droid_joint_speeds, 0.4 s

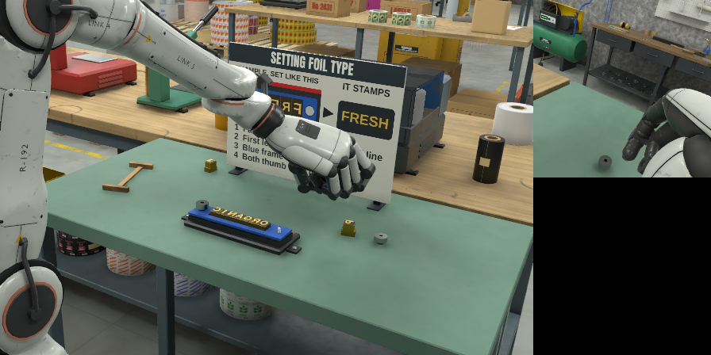R joints 15 5 114 -78 52 109, 603 -295 100, 36 -18 -91, -1 -98 19, 18, tips 24 39 154, 24 95 156, 9 62 105, -14 57 94, -30 55 84. Torso joints 413. Base. Camera -450 -521 553, 88 31 -37, 35 -94 4

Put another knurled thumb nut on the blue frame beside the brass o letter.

[0.34, 0.45, -0.73, 0.73, 0.16, -1.50, 0.87, 0.000, 0.000, 0.000, 0.000, 0.000, 0.000, 0.000, 0.000, 0.000, 0.000, 0.000, 0.000, 0.000, 0.000, 0.000, 0.000, 0.000, 0.000, 0.000]
